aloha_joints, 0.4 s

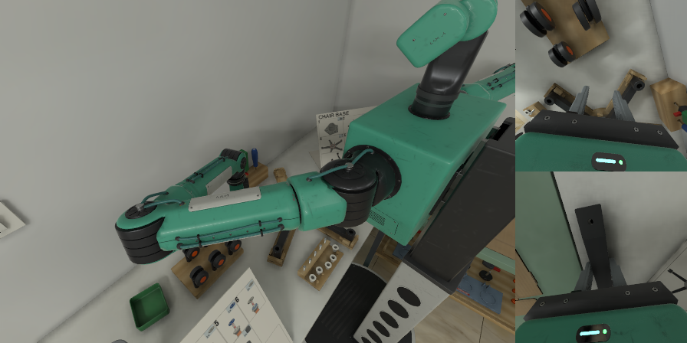R joints 69 105 -126 124 -125 42 -66, 197 -520 19, -1 1 -100, 99 16 0, 31. L joints 85 62 -104 124 78 -76 123, 453 283 167, 0 0 -100, 86 -51 0, 46. Torso joints 690. Base. Camera -90 595 852, 61 -46 -65, -64 -77 -5
[1.489, 1.086, -1.814, 2.161, 1.358, -1.335, 2.144, 0.42, 1.204, 1.824, -2.200, 2.166, -2.177, 0.740, -1.150, 0.28, 0.690, 0.000, 0.000, 0.000]

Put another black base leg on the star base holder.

[1.489, 1.087, -1.814, 2.162, 1.358, -1.334, 2.144, 0.42, 1.205, 1.855, -2.147, 2.235, -2.167, 0.813, -1.132, 0.00, 0.690, 0.000, 0.000, 0.000]
